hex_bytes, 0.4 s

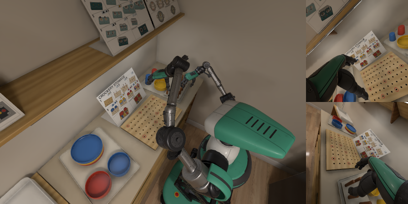R 314 817 893, -14 99 -5, -94 -15 -30, 66, tips 15 6 124, 24 85 126, 6 88 125, -10 40 66, -22 39 60. L 60 569 625, 0 100 0, 83 0 -55, 96, tips 15 12 123, 21 -106 124, 4 -106 125, -13 -107 122, -28 -104 102. Base. Camera 1895, 3 75 66, 100 -4 0

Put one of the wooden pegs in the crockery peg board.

7248899468008008009C87FF8808008007AB80080C777801800800800800800800800800800800800800000800800800800800800800800800800800800800800800800800800
